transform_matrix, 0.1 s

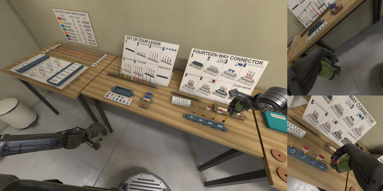R 458 -397 939, -9 1 -100, 95 -31 -9, 7, tips 15 34 125, 24 57 126, 6 55 126, -10 40 66, -21 39 59. L 340 277 751, -1 -1 -100, -96 27 1, 24, tips 15 -27 124, 24 -66 125, 6 -66 125, -10 -40 66, -22 -39 59. Base. Head 6 49. Camera 99 8 1426, 65 7 -75, 10 -99 0
right matrix: 0.311 0.946 -0.088 0.458 0.950 -0.311 0.014 -0.397 -0.014 -0.088 -0.996 0.939; gripper: 0.007; thumb: 0.015 0.034 0.125; index: 0.024 0.057 0.126; middle: 0.006 0.055 0.126; ring: -0.010 0.040 0.066; little: -0.021 0.039 0.059
left matrix: -0.272 -0.962 -0.009 0.340 -0.962 0.272 -0.009 0.277 0.011 0.006 -1.000 0.751; gripper: 0.024; thumb: 0.015 -0.027 0.124; index: 0.024 -0.066 0.125; middle: 0.006 -0.066 0.125; ring: -0.010 -0.040 0.066; little: -0.022 -0.039 0.059
base: 0.000 0.000 0.000
head: 0.104 0.851

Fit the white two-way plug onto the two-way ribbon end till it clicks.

right matrix: 0.311 0.946 -0.089 0.458 0.950 -0.311 0.014 -0.397 -0.014 -0.089 -0.996 0.939; gripper: 0.000; thumb: 0.015 0.035 0.125; index: 0.024 0.051 0.126; middle: 0.006 0.054 0.126; little: -0.022 0.039 0.059
left gripper: 0.023; middle: 0.006 -0.065 0.125; little: -0.021 -0.040 0.059
